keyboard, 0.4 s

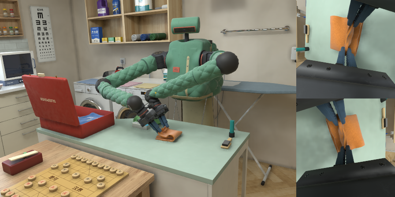R 33 529 1368, 61 78 -14, 67 -60 -43, 4. L 79 530 1437, 37 78 -51, -67 60 44, 7. Base. Camera 1375, -1 24 97, 100 5 0

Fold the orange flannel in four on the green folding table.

R> a5 f6 w3 l1 x1 L> a5 f5 w3 l1 x2
